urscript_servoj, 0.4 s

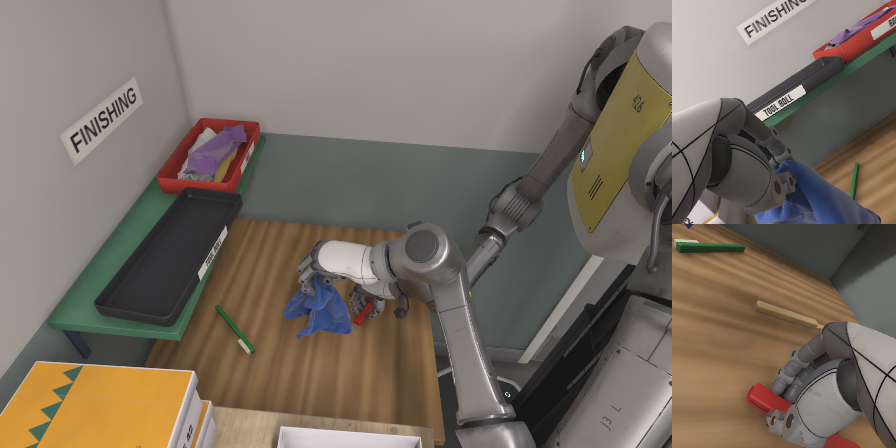R joints 10 5 -65 77 -31 -71 95, 462 28 21, 8 5 -100, 96 -27 7, 16, tips 16 36 133, 25 68 135, 6 68 134, -11 68 131. L joints 10 41 -45 135 -16 -80 70, 524 213 332, 38 -4 -93, -92 -14 -37, 0, tips 19 -50 131, 24 -64 136, 6 -61 135, -12 -57 131. Torso joints 938. Base. Camera 363 647 885, 22 -71 -66, -94 -33 4
servoj([0.1734, 0.0888, -1.1414, 1.3473, -0.5484, -1.2348, 1.6510]) # right
rq_move(216) # right
set_thumb([0.016, 0.036, 0.133]) # right
set_index([0.025, 0.068, 0.135]) # right
set_middle([0.006, 0.068, 0.134]) # right
set_ring([-0.011, 0.068, 0.131]) # right
servoj([0.1673, 0.7236, -0.7799, 2.3581, -0.2879, -1.3982, 1.2252]) # left
rq_move(255) # left
set_thumb([0.019, -0.050, 0.131]) # left
set_index([0.024, -0.064, 0.136]) # left
set_middle([0.006, -0.061, 0.135]) # left
set_ring([-0.012, -0.057, 0.131]) # left
set_torso([0.938])
set_base([0.000, 0.000, 0.0000])

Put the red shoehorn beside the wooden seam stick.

servoj([0.1780, 0.1012, -1.1424, 1.4153, -0.5300, -1.2853, 1.6190]) # right
rq_move(253) # right
set_thumb([0.015, 0.046, 0.130]) # right
set_index([0.024, 0.060, 0.133]) # right
set_middle([0.006, 0.066, 0.133]) # right
set_ring([-0.011, 0.066, 0.131]) # right
servoj([0.1681, 0.7240, -0.7793, 2.3603, -0.2869, -1.4004, 1.2247]) # left
set_thumb([0.020, -0.067, 0.123]) # left
set_index([0.022, -0.047, 0.128]) # left
set_middle([0.006, -0.054, 0.131]) # left
set_ring([-0.012, -0.058, 0.131]) # left
set_base([0.000, 0.000, 0.0001])
